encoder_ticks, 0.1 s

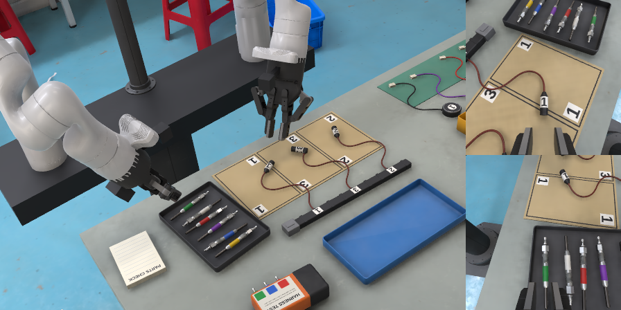R joints -25 41 -32 97 -12 51 103, 514 -219 76, -6 49 -87, 99 11 -1, 14. L joints -2 35 -32 109 -5 19 48, 513 50 74, 20 -44 -87, -91 -42 0, 22. Camera 1265 -492 794, -67 38 -64, 58 80 -14
1761,2511,1685,3154,1910,2624,3225,14,2023,2448,1679,3285,1989,2261,2592,22

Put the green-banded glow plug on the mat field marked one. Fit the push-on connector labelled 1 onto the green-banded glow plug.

1759,2521,1683,3152,1913,2618,3235,14,2014,2459,1668,3291,1990,2240,2603,22
